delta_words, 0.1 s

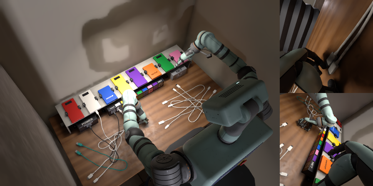R 277 1028 864, -3 100 8, -94 0 -34, 61, tips 13 -11 103, 13 89 104, 5 37 62. L 57 1274 631, 25 95 19, -61 0 80, 17, tips 14 -18 91, 14 -60 92, 5 -36 62. Base. Camera 2074, 2 84 54, 100 -2 0

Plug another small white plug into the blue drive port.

R right 0 close 1t500500500i501500500m500500500 L left 10 down 1 near 7 tipaway 0 open 3t500500499i499496502m500500500 B500500500
